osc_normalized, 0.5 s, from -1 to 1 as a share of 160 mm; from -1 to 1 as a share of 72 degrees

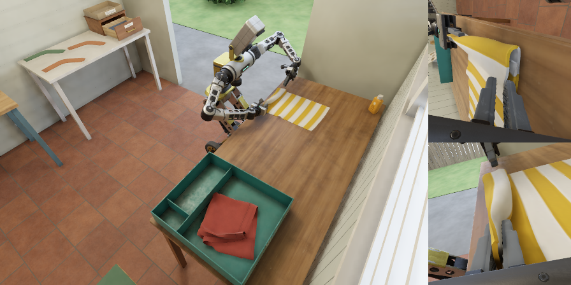R 348 -84 36, 2 97 -26, 100 -2 1, 8. L 354 199 48, 4 -89 -46, 15 46 -87, 11. Base. Camera 944 -1368 1180, -44 51 -74, 79 61 -5

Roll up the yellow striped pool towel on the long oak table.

[0.002, -0.079, -0.001, 0.005, 0.002, 0.015, 0.87, 0.000, 0.060, 0.072, 0.009, -0.087, -0.058, 0.56, 0.000, 0.000, 0.000]
